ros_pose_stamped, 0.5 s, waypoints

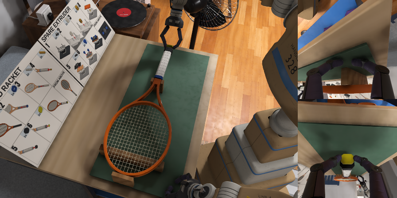R 361 -542 74, 28 49 -82, -87 50 0, 29, tips 0 -23 146, 0 23 146. L 538 128 9, 29 -50 -81, 87 50 0, 18, tips 0 17 130, 0 -17 130. Base. Camera 696 386 975, -14 -56 -82, -97 23 0
right_pose: {position: {x: 0.3607, y: -0.5424, z: 0.0735}, orientation: {x: -0.479, y: 0.826, z: 0.150, w: 0.256}}
right_gripper: {position: 0.0289}
right_thumb: {thumb_x: 0.0000, thumb_y: -0.0229, thumb_z: 0.1457}
right_index: {index_x: 0.0000, index_y: 0.0227, index_z: 0.1462}
left_pose: {position: {x: 0.5379, y: 0.1283, z: 0.0090}, orientation: {x: 0.476, y: 0.825, z: -0.152, w: 0.264}}
left_gripper: {position: 0.0179}
left_thumb: {thumb_x: 0.0000, thumb_y: 0.0173, thumb_z: 0.1298}
left_index: {index_x: 0.0000, index_y: -0.0172, index_z: 0.1304}
base: {forward: 0.0000, left: 0.0000, turn_left: 0.000}

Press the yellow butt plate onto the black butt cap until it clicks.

right_pose: {position: {x: 0.3685, y: -0.5282, z: 0.0754}, orientation: {x: -0.479, y: 0.826, z: 0.152, w: 0.256}}
right_gripper: {position: 0.0140}
right_thumb: {thumb_x: 0.0000, thumb_y: -0.0135, thumb_z: 0.1430}
right_index: {index_x: 0.0000, index_y: 0.0097, index_z: 0.1422}
left_pose: {position: {x: 0.5373, y: 0.1286, z: 0.0030}, orientation: {x: 0.476, y: 0.826, z: -0.152, w: 0.261}}
left_gripper: {position: 0.0196}
left_thumb: {thumb_x: 0.0000, thumb_y: 0.0204, thumb_z: 0.1328}
left_index: {index_x: 0.0000, index_y: -0.0158, index_z: 0.1315}
base: {forward: -0.0001, left: 0.0000, turn_left: 0.000}
